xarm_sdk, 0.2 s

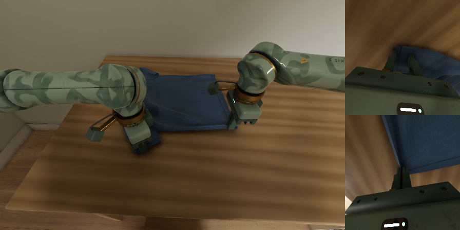R 507 -170 824, -1 0 -100, 100 6 -1, 2. L 428 110 819, -2 0 -100, 85 53 -1, 32. Base. Head 3 50. Camera 222 4 1200, 64 3 -77, 5 -100 0
right.set_servo_cartesian([506.6, -170.3, 824.0, -179.5, 0.0, 93.5])
right.set_gripper_position(18)
left.set_servo_cartesian([427.9, 110.1, 818.7, -179.2, -0.4, 122.1])
left.set_gripper_position(251)
base.move(0.0, 0.0, 0.0)
head.move(2.9, 50.0)

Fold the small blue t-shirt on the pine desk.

right.set_servo_cartesian([506.7, -170.3, 823.9, -179.5, 0.0, 93.5])
right.set_gripper_position(2)
left.set_servo_cartesian([427.4, 110.0, 811.2, -179.2, -0.4, 122.1])
head.move(2.8, 49.8)
